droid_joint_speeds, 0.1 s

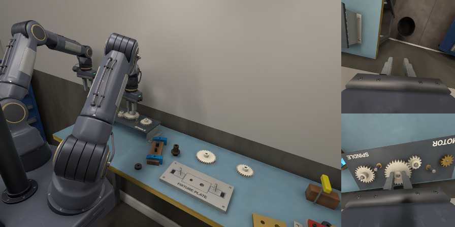R joints -32 54 -6 72 -14 64 39, 526 26 92, 0 0 -100, 7 100 0, 21. L joints 9 38 -9 67 -14 70 -2, 556 385 125, 0 0 -100, -16 99 0, 31. Torso joints 523. Base. Camera -176 -568 561, 79 41 -46, 49 -87 7

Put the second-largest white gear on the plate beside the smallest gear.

[0.01, 0.03, 0.00, 0.02, 0.00, -0.05, 0.00, 0.86, 0.00, 0.00, 0.00, 0.00, 0.00, 0.00, 0.00, 0.72, 0.000, 0.000, 0.000, 0.00]
